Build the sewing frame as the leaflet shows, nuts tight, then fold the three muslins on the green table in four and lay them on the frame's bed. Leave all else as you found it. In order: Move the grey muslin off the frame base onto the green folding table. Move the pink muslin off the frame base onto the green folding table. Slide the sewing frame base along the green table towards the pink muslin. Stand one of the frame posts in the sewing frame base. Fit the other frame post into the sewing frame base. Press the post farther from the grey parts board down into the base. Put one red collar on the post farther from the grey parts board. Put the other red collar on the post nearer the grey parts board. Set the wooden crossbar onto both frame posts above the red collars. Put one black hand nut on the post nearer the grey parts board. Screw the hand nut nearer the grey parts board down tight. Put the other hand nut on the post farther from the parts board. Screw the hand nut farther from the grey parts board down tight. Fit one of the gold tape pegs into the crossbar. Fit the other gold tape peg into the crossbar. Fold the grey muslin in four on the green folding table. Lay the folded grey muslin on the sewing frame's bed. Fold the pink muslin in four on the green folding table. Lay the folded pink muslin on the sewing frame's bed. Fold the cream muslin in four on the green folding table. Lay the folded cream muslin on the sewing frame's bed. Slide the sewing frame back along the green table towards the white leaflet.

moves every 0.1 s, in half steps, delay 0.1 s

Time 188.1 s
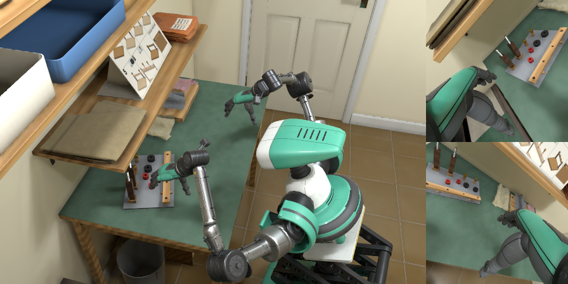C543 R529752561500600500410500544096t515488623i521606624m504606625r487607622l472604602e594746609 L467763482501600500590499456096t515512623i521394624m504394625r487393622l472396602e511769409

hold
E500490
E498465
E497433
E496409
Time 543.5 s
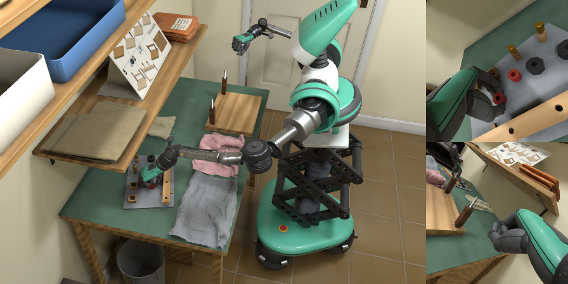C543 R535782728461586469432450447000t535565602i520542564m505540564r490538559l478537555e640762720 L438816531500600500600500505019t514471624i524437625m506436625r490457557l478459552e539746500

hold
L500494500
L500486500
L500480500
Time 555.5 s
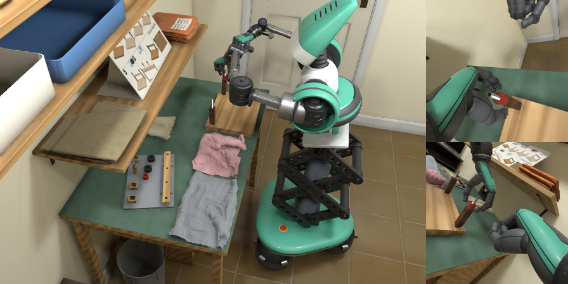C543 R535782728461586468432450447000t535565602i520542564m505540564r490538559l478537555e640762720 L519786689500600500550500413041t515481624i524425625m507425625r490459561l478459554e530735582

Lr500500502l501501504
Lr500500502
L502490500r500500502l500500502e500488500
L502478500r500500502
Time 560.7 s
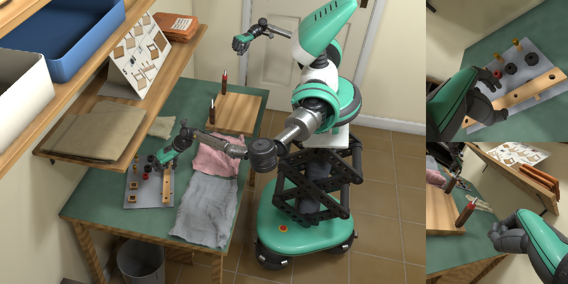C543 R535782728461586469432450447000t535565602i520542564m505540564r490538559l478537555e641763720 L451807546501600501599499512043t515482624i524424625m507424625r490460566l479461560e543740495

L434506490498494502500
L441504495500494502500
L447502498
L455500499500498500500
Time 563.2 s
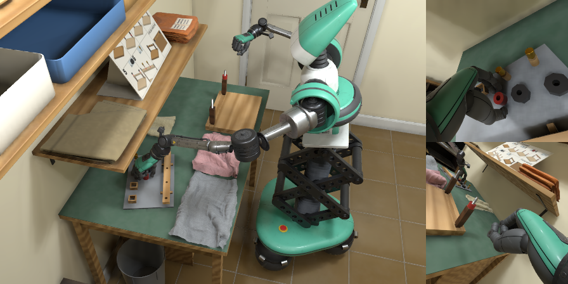C543 R535782728461586468432450447000t535565602i520542564m505540564r490538559l478537555e641762720 L430816544500600500599500517035t515478624i523428625m506428625r490460566l479461560e530745513

Lt500496500i500505500m500504500
Lt500496500i500505500m500504500
Lt500495500i500505500m500504500
Lt500495500i500505500m500504500
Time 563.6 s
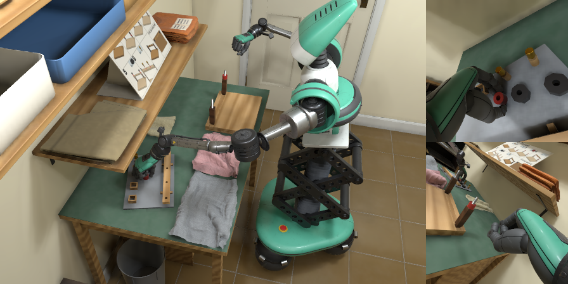C543 R535782728461586468432450447000t535565602i520542564m505540564r490538559l478537555e641762720 L430816544500600500598500517025t515474625i524434625m506433625r490460566l479461560e530745513

Lt500495500i500505500m500504500
Lt500500499i500501500m500504501
Lm500502500
Lt500494498i499504499l500500499
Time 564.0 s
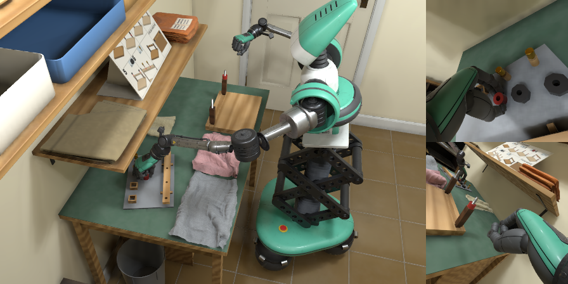C543 R535782728461586468432450447000t535565602i520542564m505540564r490538559l478537555e641762720 L430816544500600500598500517021t515473625i524437626m506437626r490460566l479461560e530745513

Lt501489498i499506498m500501498r500500497l500500498
Lt501491499i499505499l501500497
Lm500502499r500500497
Lr500500497l501499497
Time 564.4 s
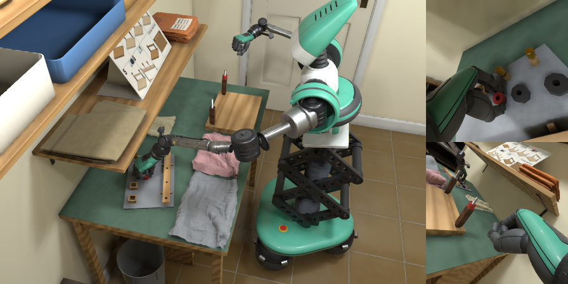C543 R535782728461586468432450447000t535565602i520542564m505540564r490538559l478537555e641762720 L430816544500600500598500517019t515471624i524437626m506436625r490460563l479461557e530745513

Lr500500497
Lm500503499l500500498
Lr500499498l500499498
hold
Lt501492498r500499498
Lr500499498l500499499
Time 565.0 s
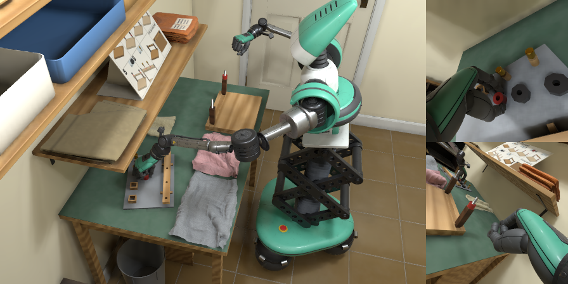C543 R535782728461586468432450447000t535565602i520542564m505540564r490538559l478537555e641762720 L430816544500600500598500517019t515471624i524437626m506436625r490459559l479459553e530745513

Li499506498l500499499
Lr500499499
Lr499499499l500500499
hold
Lt502491498m500503499
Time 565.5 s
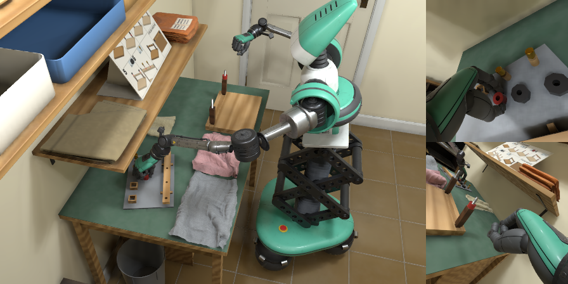C543 R535782728461586468432450447000t535565602i520542564m505540564r490538559l478537555e641762720 L430816544500600500598500517019t515471624i524437626m506436625r490458557l478459552e530745513

Lr500499499
hold
Lm500504499l500499499
hold
L500494500
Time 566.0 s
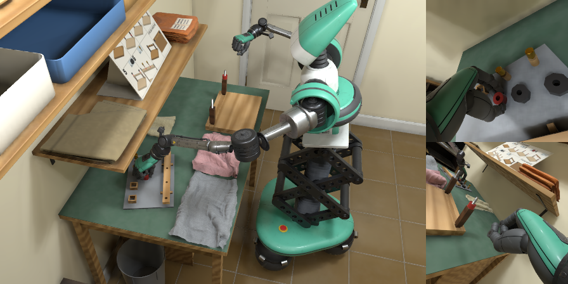C543 R535782728461586468432450447000t535565602i520542564m505540564r490538559l478537555e641762720 L430816544500600500598500517019t515471624i524437626m506437625r490457557l478459552e530745513

L502484500
L502474500
L500468500
L502468500500502500500
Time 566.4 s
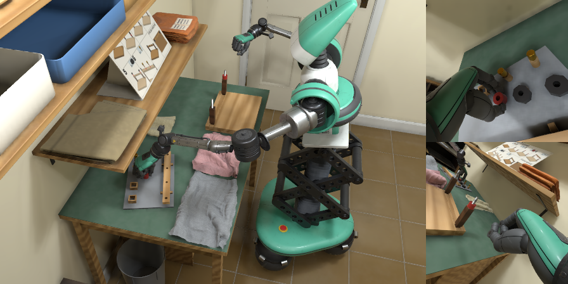C543 R535782728461586468432450447000t535565602i520542564m505540564r490538559l478537555e641762720 L431813544500600500598500517019t515471624i524437626m506437625r490457556l478458551e531744512

L510476500500504500500
L527484502500508500500e516484471
L547488503500510500500
L567488504500512500500
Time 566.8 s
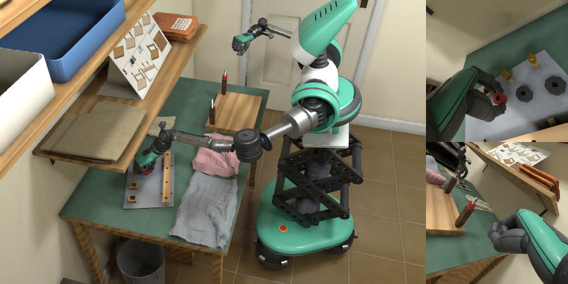C543 R535782728461586468432450447000t535565602i520542564m505540564r490538559l478537555e641762720 L433808545499600500599501514019t515471624i524437626m506437625r490457556l478458551e532741509

L582492507500512498500
L587492513500512498500
L588494517500512498500
L580492518502512498500
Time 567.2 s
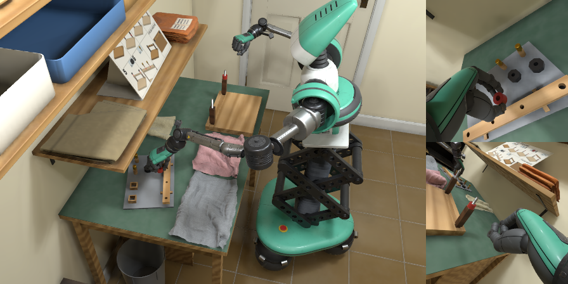C543 R535782728461586468432450447000t535565602i520542564m505540564r490538559l478537555e641762720 L448806546499600500600501506019t515471624i524437626m506437625r490457556l478458551e541739497

L566488522502514498500
L553482526500516498500
L545478531500518500500
L544472536500520500500
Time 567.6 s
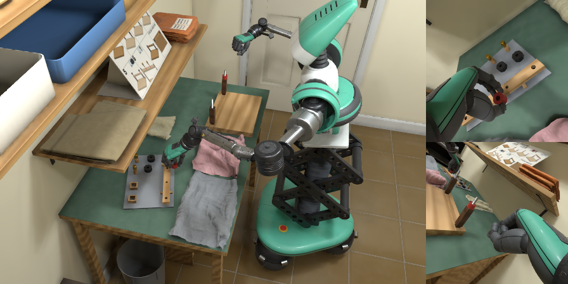C543 R535782728461586468432450447000t535565602i520542564m505540564r490538559l478537555e641762720 L462804550499600500600501496019t515471624i524437626m506437625r490457556l478458551e548738490

L545466540500522498500
L543462542500522498500e509484493
L541460544502520500500
L540460546502520500500
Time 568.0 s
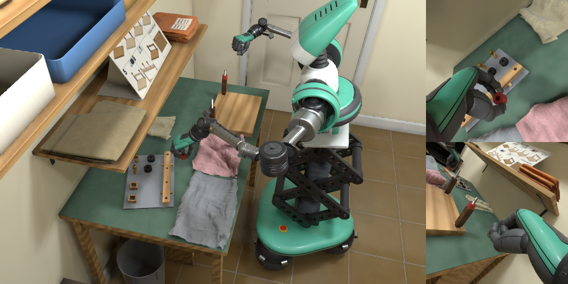C543 R535782728461586468432450447000t535565602i520542564m505540564r490538559l478537555e641762720 L471797558499600500598500481019t515471624i524437626m506437625r490457556l478458551e551737488

L538458549500520498500
L537456553500522498500
L535458555500522500500
L533460556500520500500
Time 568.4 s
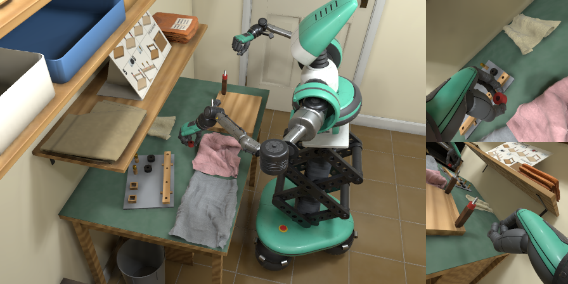C543 R535782728461586469432450447000t535565602i520542564m505540564r490538559l478537555e641762720 L479789568500600500595500467019t515471624i524437626m506437625r490457556l478458551e551735488

L531462554500520498500
L529464554500520500500
L525468557502520500500e477486520
L523470557502522500500e477484520
